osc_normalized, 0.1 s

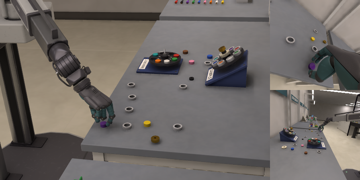R 565 -535 23, 0 0 -100, 96 -28 0, 32, tips 15 24 122, 24 71 123, 6 71 123, -8 32 78, -18 32 70. Base. Camera 1008 -1847 831, -21 87 -45, 98 20 -7

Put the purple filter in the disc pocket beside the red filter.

[0.001, 0.001, -0.006, 0.000, 0.000, 0.000, 0.32, 0.000, 0.000, 0.000, 0.000, 0.000, 0.000, 0.000, 0.000, 0.000, 0.000, 0.000, 0.000, 0.000, 0.000, 0.000, 0.000, 0.000, 0.000]
